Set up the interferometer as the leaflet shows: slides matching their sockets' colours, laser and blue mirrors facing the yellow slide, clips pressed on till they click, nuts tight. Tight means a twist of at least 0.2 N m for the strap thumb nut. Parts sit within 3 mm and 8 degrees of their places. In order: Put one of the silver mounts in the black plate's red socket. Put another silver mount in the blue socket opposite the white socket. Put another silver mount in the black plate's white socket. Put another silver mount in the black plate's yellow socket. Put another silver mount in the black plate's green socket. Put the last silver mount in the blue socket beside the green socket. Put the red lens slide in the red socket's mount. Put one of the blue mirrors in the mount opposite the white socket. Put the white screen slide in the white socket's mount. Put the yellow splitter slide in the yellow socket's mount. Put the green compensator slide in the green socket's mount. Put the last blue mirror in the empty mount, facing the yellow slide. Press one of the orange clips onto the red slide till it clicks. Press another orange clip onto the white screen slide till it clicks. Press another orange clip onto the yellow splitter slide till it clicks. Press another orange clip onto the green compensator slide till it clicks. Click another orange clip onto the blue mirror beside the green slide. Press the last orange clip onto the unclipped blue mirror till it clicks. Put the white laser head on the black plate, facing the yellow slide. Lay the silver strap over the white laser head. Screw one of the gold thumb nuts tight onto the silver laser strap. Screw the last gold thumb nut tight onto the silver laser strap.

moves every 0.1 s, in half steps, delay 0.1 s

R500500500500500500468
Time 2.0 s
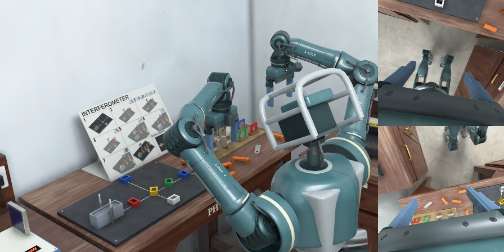C522 R568657693499600500433499426110e633632671 L512671632500600501567499575110e484631563

L485500483500492500500
L461500455500480500500
L439500431500470500500
L426498418500464500500e471508408
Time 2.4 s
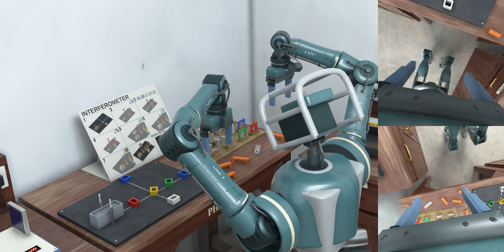C522 R568657693499600500433499426086e633632671 L506672626500600501559499581110e482632558

L422498414500462500500e475512402
L422500412500460500500e477518406
L420500412498460502500e481524410
L420498412498460502500e486530415
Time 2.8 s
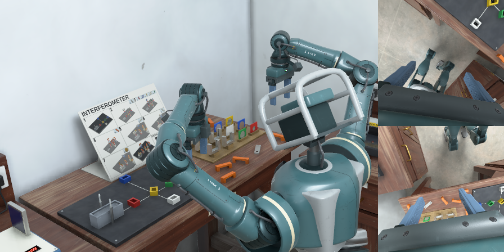C522 R568657693499600500433499426078e633632671 L489672607500600501533499594110e475635538

L422498414500462500500e490534419
L422500414500462500500e494536423
L420500412498460502500e495538429
L420498412498460502500e499538438
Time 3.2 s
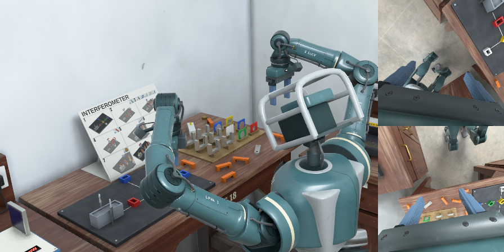C522 R568657693499600500433499426078e633632671 L471672588500600501504499600110e472642519

L422498414498462502500e500538444
L426498418498462502500e504532452
L433498427500466502500e511518459
L444498440500472502500e519504467
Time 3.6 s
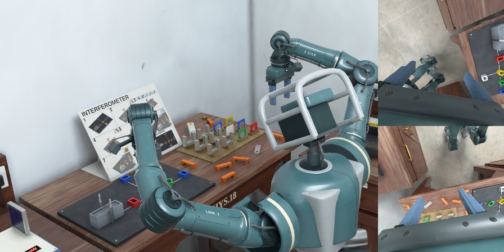C522 R568657693499600500433499426078e633632671 L455672570500600501475499597110e472651507

L463498459498482502500e513498481
L483498483e506498494
Le502496500
hold
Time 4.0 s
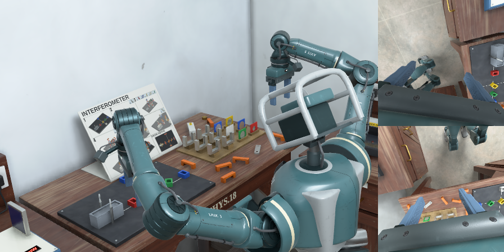C522 R568657693499600500433499426078e633632671 L448672563500600501465499594110e474651502

L500498502500500500500
hold
hold
R500494500 L500494500
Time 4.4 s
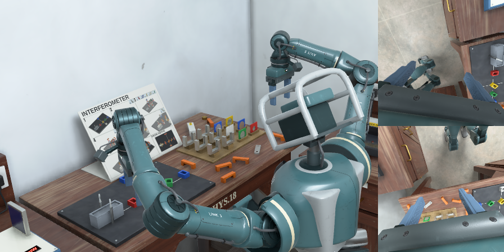C522 R568657693499600500433499426078e633632671 L448671563500600500465499594110e474651502

R500484500e500484500 L500484500e500484500
R500472500e500470500 L500472500e500472498
R500464500e502462500 L500464500e500462498
R500456500e498458500 L500456500e500458500
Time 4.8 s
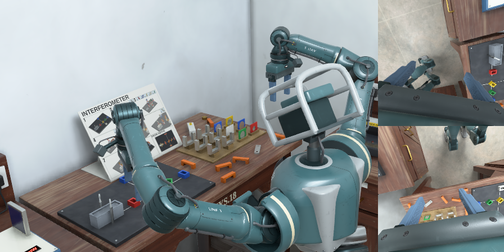C522 R568653693499600500433499426078e633628671 L448667563499600500465499594110e475648502

R500446500e496454498 L500446500e502454502
R500452500e498456498 L500452500e500456502
R500456500e500458500 L500456500e500458500
R500458500e500458500 L500458500e500458500
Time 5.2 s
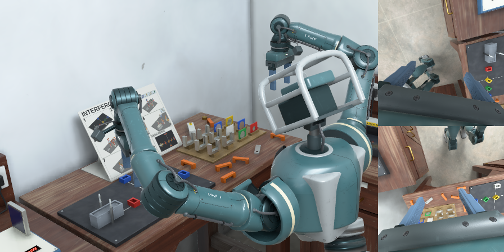C522 R568642693499600500433499426078e633619671 L448656563499600500465499594110e475638503

R500458500e500458500 L500458500e500458500
R500460500e500460500 L500462500e500460498
R500460500e500460500 L500460500e500460498
R500462500e500460500 L500460500e500460498
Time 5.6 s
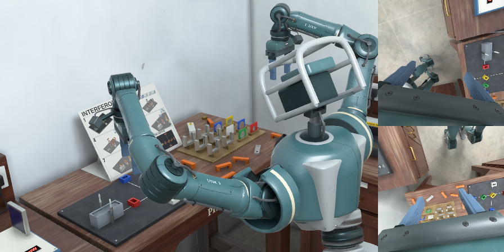C522 R568633693499600500433499426078e633610671 L448647563499600500465499594110e475629503

R500460500e500460500 L500460500e500460500
R500462500e500460500 L500462500e500460498
R500460500e500460500 L500460500e500460498
R500460500e500460500 L500460500e500460500
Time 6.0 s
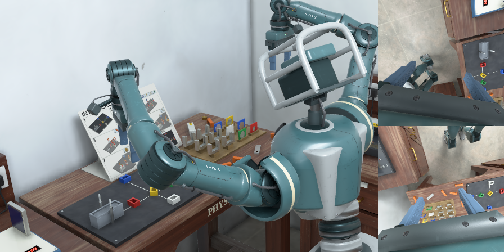C522 R568624693499600500433499426078e633601671 L448638563499600500465499594110e475620503

R500460500e500460500 L500460500e500460500
R500460500e500460500 L500460500e500460500
R500460500e500460500 L500460500e500460500
R500462500e500460500 L500462500e500462498
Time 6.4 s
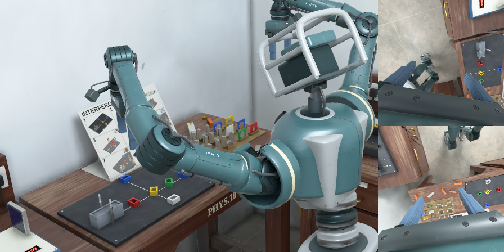C522 R568615693499600500433499426078e633592671 L448629563499600500465499594110e475611503

R500462500e500460500 L500462500e500460498
R500462500e502460502 L500462500e500462498
R500468500e504462504 L500468500e498464496
R500478500e504472502 L500478500e498474496
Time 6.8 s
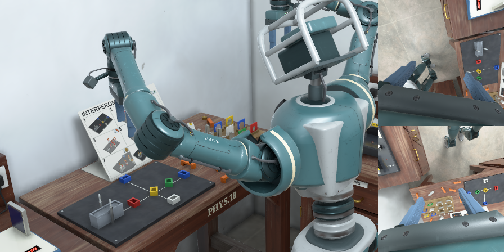C522 R568608693499600500433499426078e633583671 L448622563499600500465499594110e475602502

R500490500e502486500 L500490500e500486498
hold
hold
hold
hold
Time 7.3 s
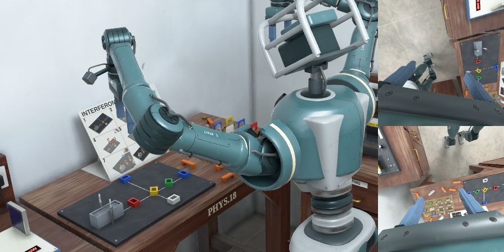C522 R568605693499600500433499426078e634580671 L448619563499600500465499594110e475599502

B501499502
B503495506
B505491511
B508487516
B511483521
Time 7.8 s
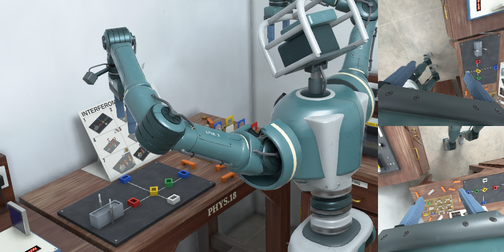C522 R566605695499600500434499425078e632580674 L449619563499600501463499593110e476599502

B513479526
B515476530
B518473533
B520470537
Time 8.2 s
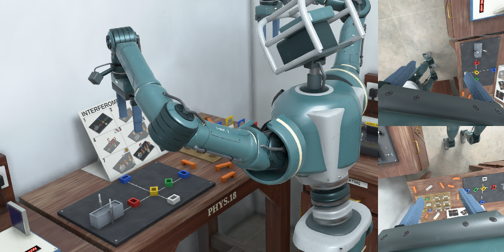C522 R559605704499600500440499420078e626580688 L451619563499600500456499590110e484599505

B521467540
B522466543
B523465544
B524464545
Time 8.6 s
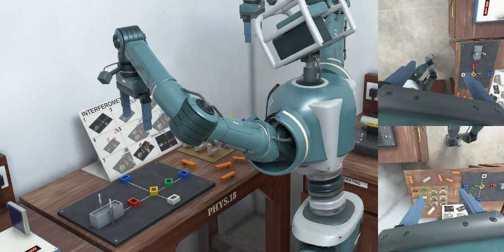C522 R546605717499600500450499413078e614580709 L456619565499600500446499584110e495599511

B524463546
B524463547
B524464546
B524465544
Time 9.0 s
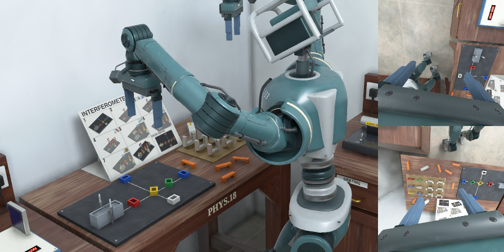C522 R528605730499600500463499407078e597580732 L461619567499600500435499576110e507599518

B523466542
B521468541
B519470538
B517472534
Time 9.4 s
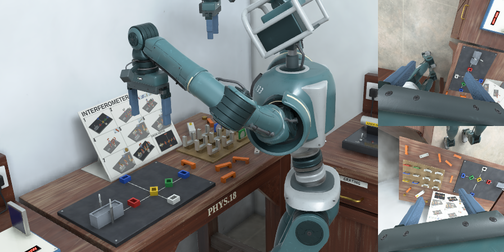C522 R510605740499600499475499403078e578580751 L464619569499600500425499567110e516599527

B515475530
B513479526
B511483522
B509487517
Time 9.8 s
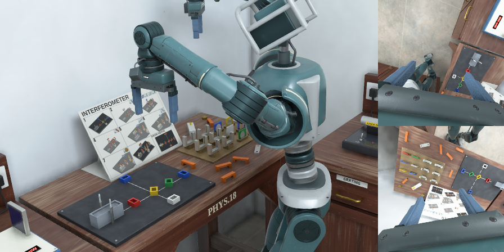C522 R497605746499600499485499401078e564580763 L467619572499600500419499559110e523599534

B506491511
B503495506
hold
hold
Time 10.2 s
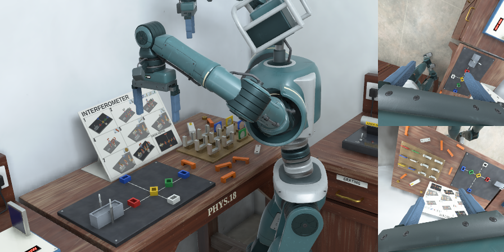C522 R491605748499600499488499401078e557580767 L468619572499600500417499556110e525599537

hold
hold
hold
R500502502
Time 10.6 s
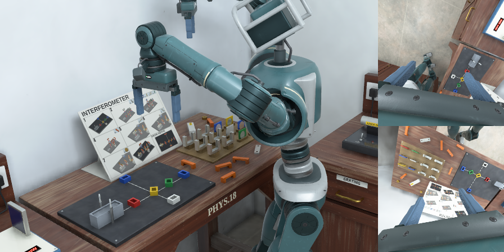C522 R491605747499600499488499401078e558580767 L469619572499600500417499556110e526599537

R499510508500504500500
R500528524502510498500
R501550540504518496500
R502572554504524494500e503540538
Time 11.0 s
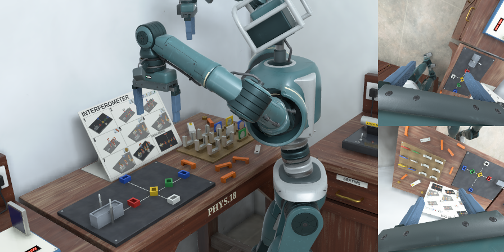C522 R491608750500600500485500401078e558581769 L469619572499600500417499556110e526599537

R507592563507528492500e504554548
R511612565509532493500e508564551
R517630561511532493500e512574551
R524644550509530493500e514586551
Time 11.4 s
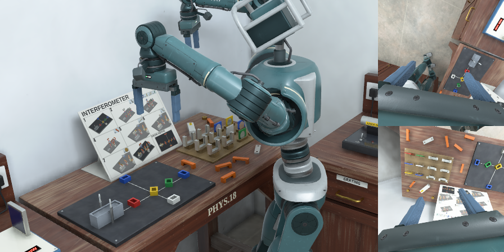C522 R493628763506600504465506407078e560592778 L468619572499600500417499556110e526599537

R528650534508528495500e514594547
R529652516508526497500e515600541
R533650494506520500500e518606533
R532640472502516504500e520608526
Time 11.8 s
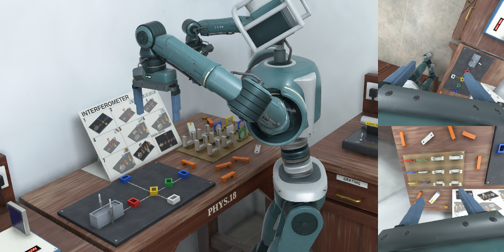C522 R498660771512599509446514417078e563612788 L469619572499600500417499556110e526599537

R530626454498514506500
R526608444495510508500
R523588436493508510500
R519568435491508511500e512582497
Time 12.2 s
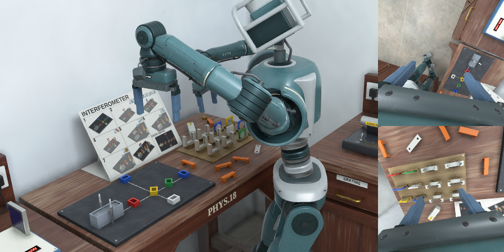C522 R504689762509599507437511423078e566633792 L469619572499600500417499556110e526599537

R514550441491506511500e514578495
R510536451491504509500e509556493
R507522466494502506500e504532494
R503508482e502516498
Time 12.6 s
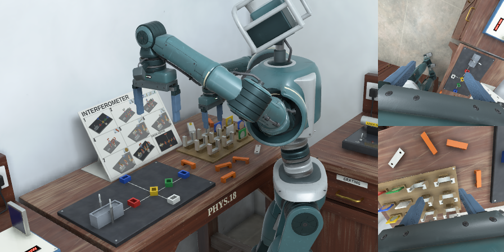C522 R507701749501600501433502426078e569648791 L469619572499600500417499556110e526599537

R502502494
hold
hold
R498530502
